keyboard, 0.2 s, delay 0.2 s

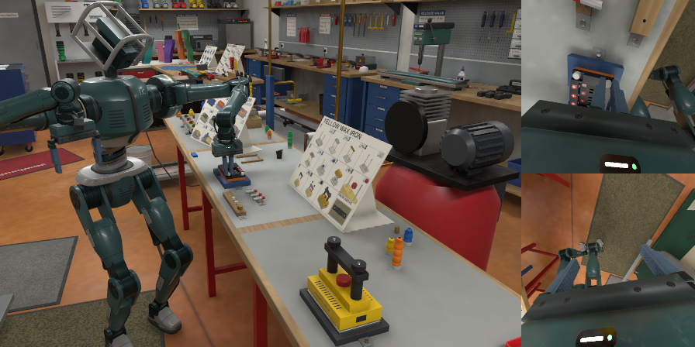R -529 391 1119, 0 100 0, -65 0 -76, 110. L -129 561 1492, 2 100 2, -94 3 -34, 10. Base. Camera 622, 0 36 93, 100 1 0

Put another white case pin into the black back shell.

L> z15
